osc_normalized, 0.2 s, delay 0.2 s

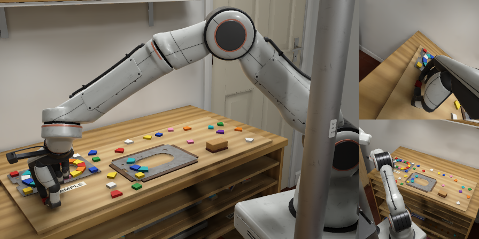R 404 629 11, 0 -1 -100, 96 27 0, 14, tips 25 41 154, 25 92 157, 9 62 105, -14 58 93, -30 55 84. Base. Camera -536 608 550, 88 -34 -33, -36 -93 -1

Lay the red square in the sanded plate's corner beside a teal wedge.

[-0.002, 0.000, -0.002, 0.000, 0.000, 0.000, 0.83, 0.000, 0.018, 0.000, 0.001, -0.017, 0.001, 0.000, 0.000, 0.000, 0.000, 0.000, 0.000, 0.000, 0.000, 0.000, 0.000, 0.000, 0.000]
